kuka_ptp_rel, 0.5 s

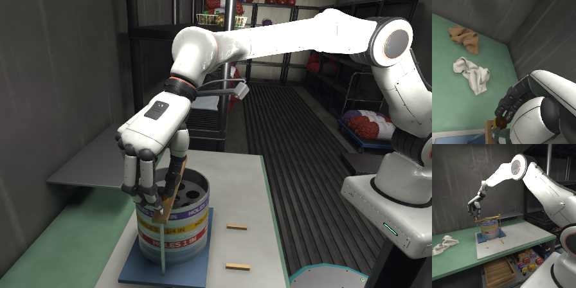R joints 1 38 62 13 64 -72, 807 99 256, 0 1 -100, 74 67 1, 19, tips 21 45 177, 33 85 178, 8 84 178, -14 61 79, -31 59 72. Torso joints 556. Base. Camera 817 531 571, -23 -87 -43, -97 23 6

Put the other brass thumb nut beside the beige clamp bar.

PTP_REL {A1 0.05, A2 0.27, A3 0.70, A4 0.69, A5 -0.98, A6 -0.36}
GRIP(3.5)
